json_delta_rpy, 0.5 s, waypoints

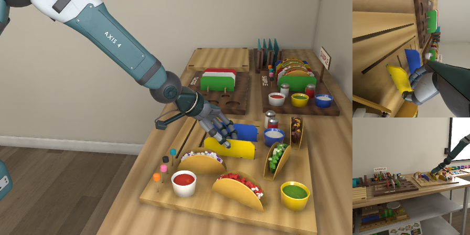R 382 -566 65, -23 -64 -73, 97 -22 -12, 21, tips 15 28 124, 21 65 125, 4 64 125. Base. Camera -298 -591 495, 86 21 -46, 20 -98 -6

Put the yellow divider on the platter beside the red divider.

{"arm": {"position": {"x": 1.0, "y": 0.1, "z": -8.4}, "rotation": {"roll": -0.1, "pitch": 0.1, "yaw": -0.1}, "grip": 0.19, "thumb": {"thumb_x": 0.0, "thumb_y": 2.4, "thumb_z": 0.5}, "index": {"index_x": 0.0, "index_y": -3.5, "index_z": -0.5}, "middle": {"middle_x": 0.0, "middle_y": -4.0, "middle_z": -1.5}}}
